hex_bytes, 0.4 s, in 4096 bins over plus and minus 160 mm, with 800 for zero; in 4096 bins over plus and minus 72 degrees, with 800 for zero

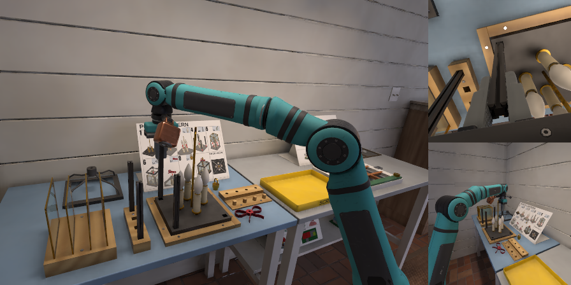R -169 341 845, 0 100 0, 89 1 45, 16. Base. Camera 555, 2 31 95, 100 -7 0

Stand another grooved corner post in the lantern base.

8068128CD800800800FFF800800800
